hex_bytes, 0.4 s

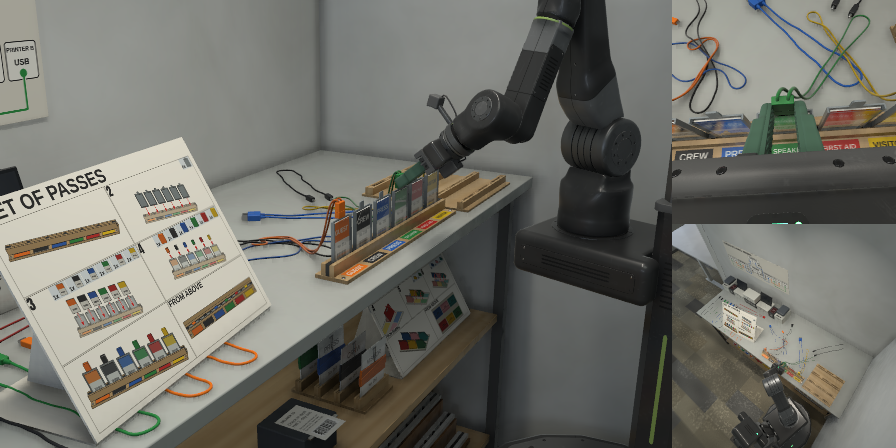R 135 393 1507, -66 64 39, 51 0 86, 20. Base. Camera 1413, 0 31 95, 100 0 0

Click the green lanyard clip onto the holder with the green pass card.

80A8057F4800800800FFE800800800
